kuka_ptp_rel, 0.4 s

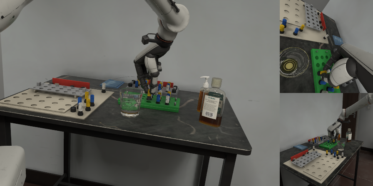R joints 47 48 65 17 63 -110, 634 -474 826, -2 -19 -98, 90 42 -10, 0, tips 21 50 177, 23 81 178, 9 62 99, -14 58 88, -31 57 80. Torso joints 428. Base. Camera -288 -203 1078, 93 -24 -27, -22 -97 9

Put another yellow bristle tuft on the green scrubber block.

PTP_REL {A1 -0.23, A2 1.46, A3 -1.62, A4 -0.11, A5 0.01, A6 0.33}
GRIP(0.0)
